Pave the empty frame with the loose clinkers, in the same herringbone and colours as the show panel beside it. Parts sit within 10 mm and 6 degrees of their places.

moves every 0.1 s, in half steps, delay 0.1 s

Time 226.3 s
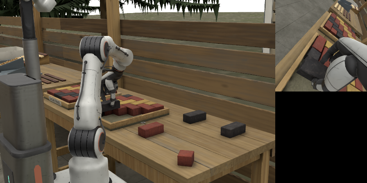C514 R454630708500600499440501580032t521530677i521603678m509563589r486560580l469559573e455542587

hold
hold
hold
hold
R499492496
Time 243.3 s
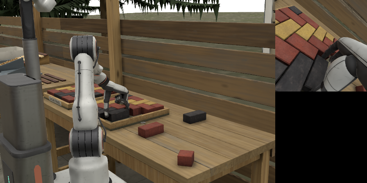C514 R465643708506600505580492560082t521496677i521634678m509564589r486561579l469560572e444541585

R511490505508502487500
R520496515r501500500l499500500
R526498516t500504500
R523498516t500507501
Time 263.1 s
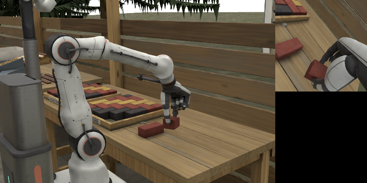C514 R532627624500600498551502586031t521531677i522604678m509564589r486560580l469560572e433536544

R446500587504510499500
R447500578503512498500
R443500576503512498500
R443498572503510500500
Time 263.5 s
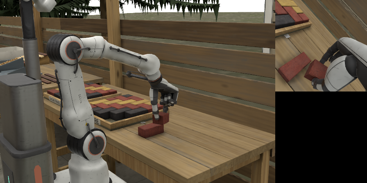C514 R520628643500600499558501581031t521531677i522604678m509564589r486560580l469560572e436536541

R442500567503510500500
R438500568503512500500
R432498570503512500500
R427498570503512500500
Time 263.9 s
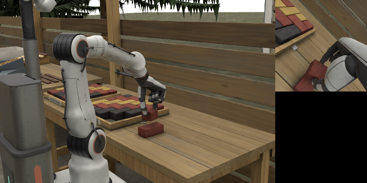C514 R507628659500600499565500576031t521531677i522604678m509564589r486560580l469560572e441535542

R423500571502514499500
R417500573501516502500
R414500569501514502500
R413500568501514502500
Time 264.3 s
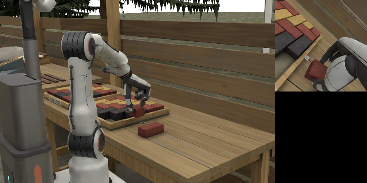C514 R490629675501600499572500569031t521531677i522604678m509564589r486560580l469560572e446535550

R417500560501514502500
R426500551501512502500
R440500540501508502500
R459498526501506502500
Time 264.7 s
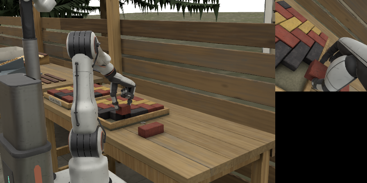C514 R473630688501600499579500562031t521531677i522604678m509564589r486560580l469560572e447535563

R478498513
hold
hold
hold
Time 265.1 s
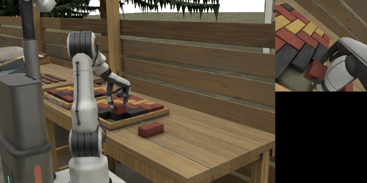C514 R468630691500600499580500560031t521531677i522604678m509564589r486560580l469560572e446536567

hold
hold
R502494496
hold
hold
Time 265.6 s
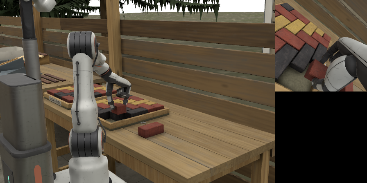C514 R469630690500600500580500560031t521531677i522604678m509564589r486560580l469560572e446536567

hold
R500510497
R499524498
R499528498
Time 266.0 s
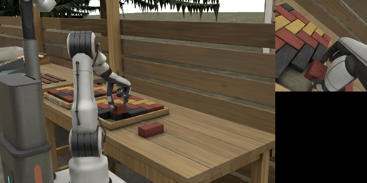C514 R469631690500600500580500560031t521531677i522604678m509564589r486560580l469560572e446536567

R498524501
R500526500
R499530498
R500528497t505538489r499501499
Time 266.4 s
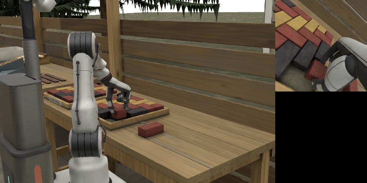C514 R468637691500600499580500560031t521531677i522604678m509564589r486560580l469560572e446536569

R502522496
R502516496
R500510497t502529493i503470492
R502504499502502499500t501510498i501490498
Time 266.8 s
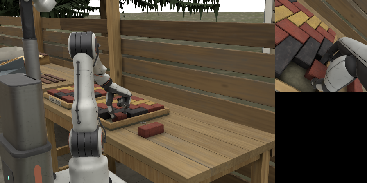C514 R469643690500600499580500560031t522531677i522603678m509564589r485561579l469560572e446537571

Rt499500500i500501500
Rt500499500
Rt500499500i500502500
Rt500499500i500502500
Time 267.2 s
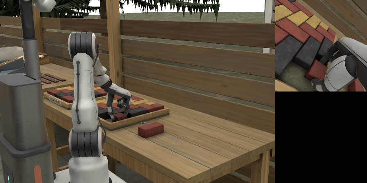C514 R469644690501600500580499559036t522528677i522606678m509564589r485561579l469560572e446537572

Rt500497500i500504500
hold
R499498498i500501500m500500501r500500501l500500501
R498494497507500493500i500498500m500499507r501499502l499500504
R497492495513500484500m500497510r501497509l500497507
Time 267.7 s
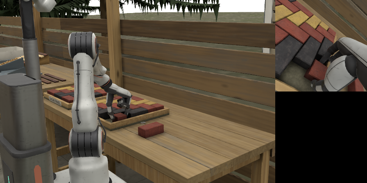C514 R469644690500600500580500559040t522525677i522609678m509564589r485561579l469560572e446537572

R493490493517500479500t499501500m500498511r501498506l501496508
R494490495517500476500m500500508r500499504l502497506
R496490498517500476500m500501506r500498505l501500502
R502492503515500480500l501500502
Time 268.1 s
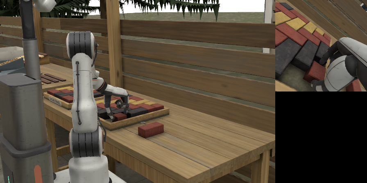C514 R468642690515598511579481558037t521526677i522607678m509561601r487558587l469556581e445536568

R513496508509500489500l501500502
R522500514r499500503
R522500514t501503499r499501502l500500502
R517498510
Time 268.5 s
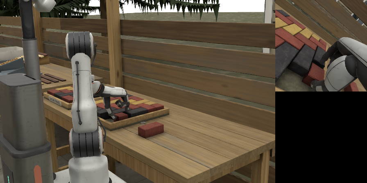C514 R471641692524595518577470557039t521524677i522607678m509562605r486556592l470556583e444537570

Rt501503499r500501501
R506498501t500504500
hold
Rt500503500
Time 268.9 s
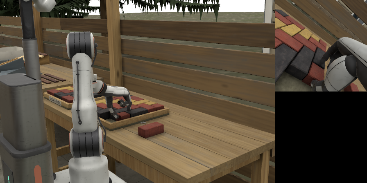C514 R473641694524595518577470557038t522525676i522607678m509562605r486557593l469556584e444537571

hold
R499496498t500501500i500501500
R498484497498500501500
R498468494496500505500t500499500
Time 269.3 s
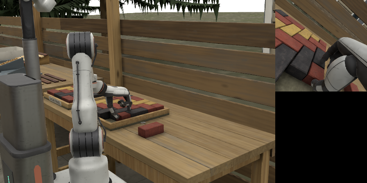C514 R473641694524595518577470557036t521527677i522607678m509562605r486557594l469556584e444537571

R509452489492500510500
R522448480488500518500t500498500m500500501
R543462460483500524500
R561480440481498525500t500497500i500502500
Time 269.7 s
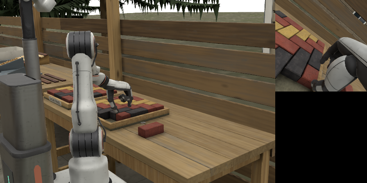C514 R475633692517598513579479558038t521526677i522608678m509562605r486557594l469556584e446536565

R568494433485498520500t500492500i500507500
R568500430489500515500t500487500i500513500
R567502429493500507500t500483500i500516500
R569502425497500502500t500482500i500517500
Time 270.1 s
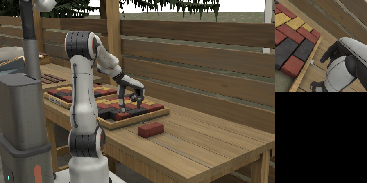C514 R487631678501600502580498560048t521519677i522615678m509562606r486557594l469556584e447535555

R568506423t500482500i500517500
R565508428
R557514438
R547516448
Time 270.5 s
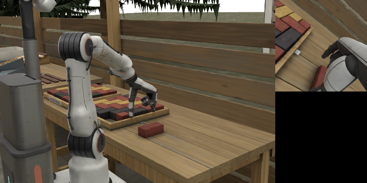C514 R502632662499600501580500560081t521497677i522636678m509562606r486557594l469556584e444535545

R531516464
R520512476
R509506489
hold
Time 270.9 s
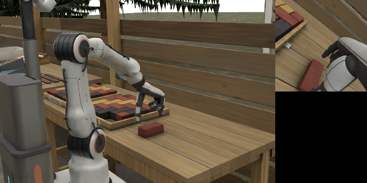C514 R509635653500600501580500560083t521495677i522637678m509562606r486557594l469556584e441535542

hold
hold
R502498499
R502508499
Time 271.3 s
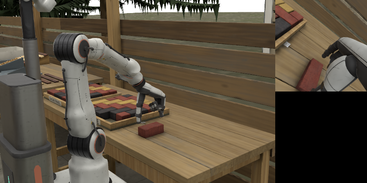C514 R510635653500600500580500560083t521495677i522637678m509562606r486557594l469556584e441535542

R503526500
R503540500
R502542499
R500534497
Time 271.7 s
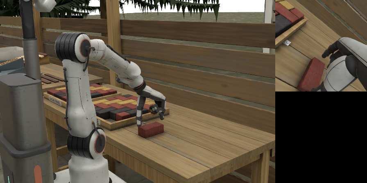C514 R510640653500600500580500560083t521495677i522637678m509562606r486557594l469556584e443535545

R502520499
R500512500
hold
hold
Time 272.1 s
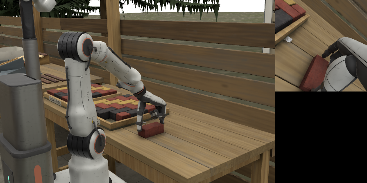C514 R510646654500600500580500560084t521495677i522637678m509562606r486557594l469556584e444535547

Rt500501500
R500498497i500496500
Ri500490500
Ri500490499
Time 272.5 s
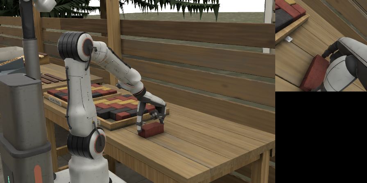C514 R510646653500600500580500560082t521495677i522635679m509562606r486557594l469556584e444535547

Rt500502500i500502499
Rt500517502i500490502m500500498r500500498l501500498
Rt501532502i501475502m500499495r500500496l501500496
Rt502542500i502461500r500500496
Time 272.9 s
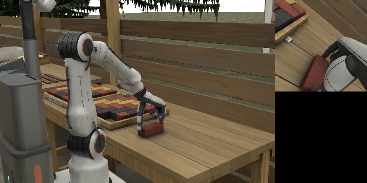C514 R510646653500600500580500560079t521497677i521632678m509562605r486557592l470556583e444535547

Rm500500495r500500496l501501496
Ri502461498m500500495r500500496l501501496
Rt501540499r500501496
Rm500500496r500501496l500501497
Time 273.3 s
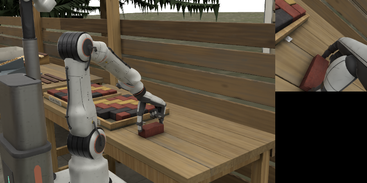C514 R510646653500600500580500560076t522499677i521631678m509562598r486557587l470557578e444535547

Rm500500496r500501496l500501497
hold
R502490499m500500496r499501497l500501497
R499476498
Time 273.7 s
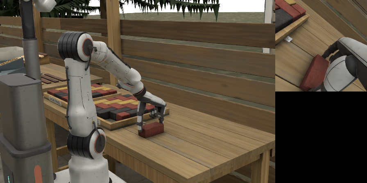C514 R510646653500600500580500560076t521499677i521631678m509562593r486558583l470558575e444535547

R500448500500498500500i503461499m500501497r499502498l500501498
R498418501500496500500
R489410508500488500500m500502498r500502498
R469430519500474500500
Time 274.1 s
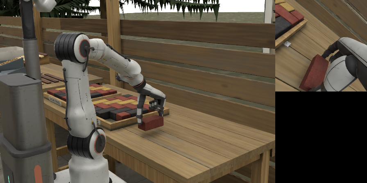C514 R510634654500600500579500562077t521499677i522632679m509563590r486559580l469559573e442535543

R458458527500466500500
R454476532500462500500
R456488531501462502500
R456492531501462502500
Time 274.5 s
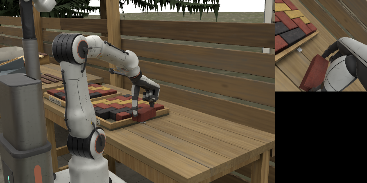C514 R501627660501600500561500579077t521499677i522632679m509564589r486560580l469559572e441536540

R457496530501464502500
R457496530502462503500
R459498529502462503500
R459496529502462503500
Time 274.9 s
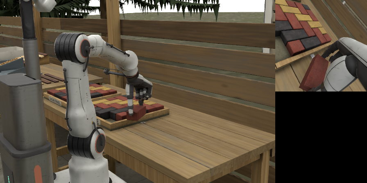C514 R492627667501600499536500593077t521499677i522632679m509564589r486560580l469559572e442535543

R461498527501464502500
R461498527501462502500
R461496527502462503500
R459498526502464503500
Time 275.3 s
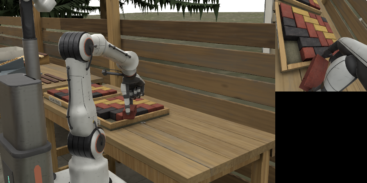C514 R483628673501600499509501600077t521499677i522632679m509564589r486560580l469559572e444535548

R459498526502464503500t503539499r500501499
R458498527501462502500
R459496529501462502500
R457496530500464503500
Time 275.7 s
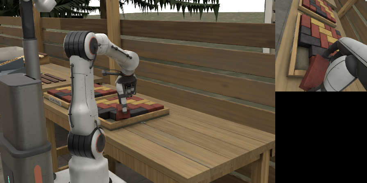C514 R474628679502600500481500598077t522499677i522632679m509564589r486561579l469559572e447535554

R456498531501464504500
R455498529502464503500
R456498528501466502500
R458496527501470502500
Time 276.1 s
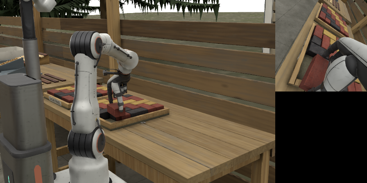C514 R465629686501600500455500589077t522499677i522632679m509564589r486561579l469559572e451536564

R466498521500476503500
R478496513500484503500
R489496508501492502500
R494494502
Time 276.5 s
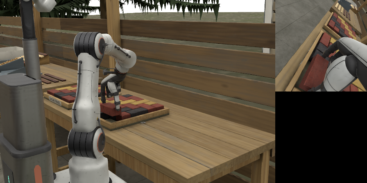C514 R458629691501600500441501581077t522499677i522632679m509564589r486561579l469559572e452537571

hold
hold
hold
R502500499
R501506502
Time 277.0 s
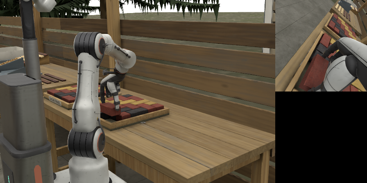C514 R458629691500600500441500581077t522499677i522632679m509564589r486561579l469559572e452537572

R501510502
R500512500
R499516498
R498520501
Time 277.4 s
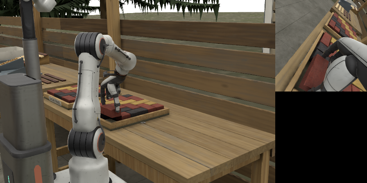C514 R458632692500600500441500581077t522499677i522632679m509564589r486561579l469559572e453538573

R498522501
R500524497501500502500
R501518492507500507500
R505510489514500510500
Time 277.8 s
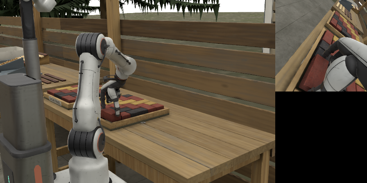C514 R458638692500600500441500581077t522499677i522632679m509564589r486561579l469559572e454538575

R506504488515500511500
R506502491514500510500t501539500i501462499
R504500495
Rt501535500i501466499
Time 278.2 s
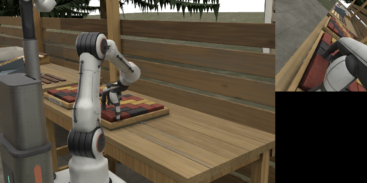C514 R458641691493599510441487580077t522499677i522632679m509564589r486561579l469559572e454538573

Rt500530501i501472501
R500494497t500525501i501477501
Rt500519501i501483501
R500498497t500512501i500489501
Rt500504501i500496501
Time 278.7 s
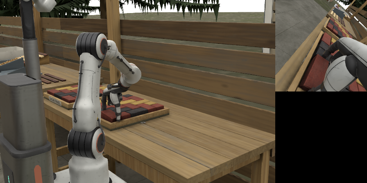C514 R458641691492599511441486580078t522499677i522632678m509564589r486561579l469559572e454538573

Rt500499500i499500500
R500496497501500502500t500499500i500501500
Rt500498500i500501500
Rt500497500i500504500m500499502r500499501l500499501
